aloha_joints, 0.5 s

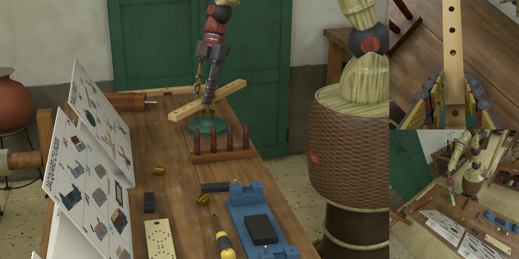R joints 30 22 -1 125 41 31 -100, 525 -178 908, 31 21 -93, 57 -82 1, 31. Torso joints 153. Base. Camera 1078 1466 1536, -28 -88 -39, -95 32 -3
[0.523, 0.376, -0.013, 2.180, 0.717, 0.534, -1.744, 0.24, 0.153, 0.000, 0.000, 0.000]

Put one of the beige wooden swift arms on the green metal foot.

[0.524, 0.421, 0.019, 2.153, 0.784, 0.492, -1.819, 0.12, 0.153, 0.000, 0.000, 0.000]
